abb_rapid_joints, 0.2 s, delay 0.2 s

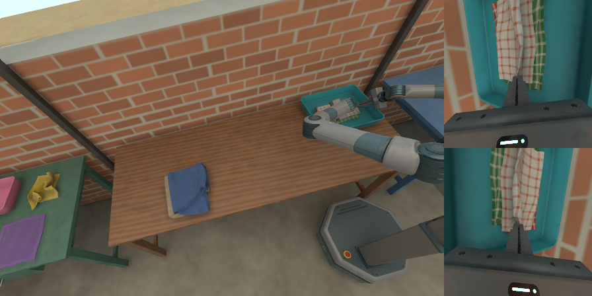R joints 59 33 -82 96 -143 62 -18, 712 -127 70, 52 15 -84, 85 -7 51, 3. L joints 67 30 -94 96 -143 61 -6, 707 102 70, 52 -12 -84, -85 -10 -51, 3. Torso joints 799. Base. Camera -110 916 1198, 56 -4 -83, -23 -97 -11
T_ROB_R: MoveAbsJ [59.0,33.2,-82.3,96.1,-143.4,62.2,-17.5], vmax, fine, tool0;
T_ROB_R: g_MoveTo 2.8;
T_ROB_L: MoveAbsJ [66.6,30.2,-94.1,96.2,-143.3,61.4,-5.6], vmax, fine, tool0;
T_ROB_L: g_MoveTo 2.7;
Set_torso [799.4];
Set_base [0.0,0.0,0.0];

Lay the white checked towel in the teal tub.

T_ROB_R: MoveAbsJ [57.0,33.6,-82.5,97.1,-147.3,61.4,-15.7], vmax, fine, tool0;
T_ROB_R: g_MoveTo 4.4;
T_ROB_L: MoveAbsJ [64.7,30.5,-94.3,97.1,-147.4,61.1,-3.4], vmax, fine, tool0;
T_ROB_L: g_MoveTo 4.4;
Set_base [0.0,0.2,0.0];
